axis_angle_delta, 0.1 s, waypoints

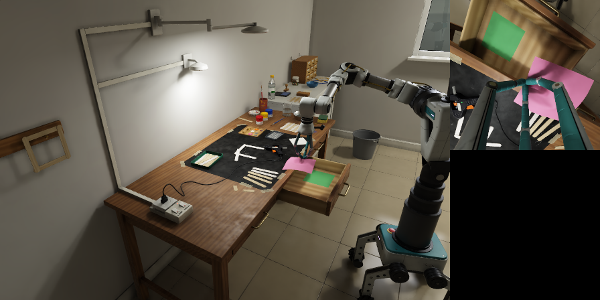R 616 -27 852, -2 -4 -100, 32 95 -4, 0, tips 0 -3 200, 4 4 200, -7 5 200. Base. Camera 670 1412 1612, 23 -86 -45, -97 -24 -4

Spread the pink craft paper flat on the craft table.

position: 0.1 0.2 0.0; rotation: 0.12 -0.15 -0.98 0.5; gripper: 1.0; thumb: 0.0 1.4 -0.6; index: -1.6 -1.1 -0.7; middle: 1.6 -1.0 -0.7
base: 3.1 3.4 0.0
